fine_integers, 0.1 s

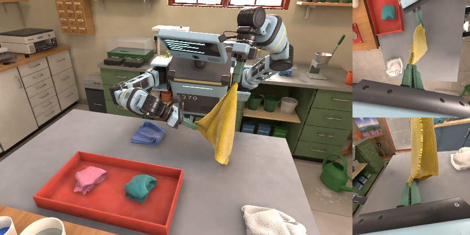R 545 37 966, -16 87 -47, 97 22 6, 3. L 554 182 1202, 25 -8 -97, -90 35 -26, 2. Base. Camera 1348 124 1476, -85 -18 -50, -22 98 2
54536,3662,96624,-13347,-17285,-8764,292,55427,18239,120227,-16819,24411,-3119,247,0,0,0

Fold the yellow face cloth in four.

54925,1212,98310,-14263,-17857,-8835,226,55908,18458,119924,-17005,24208,-3272,94,6,-17,-1
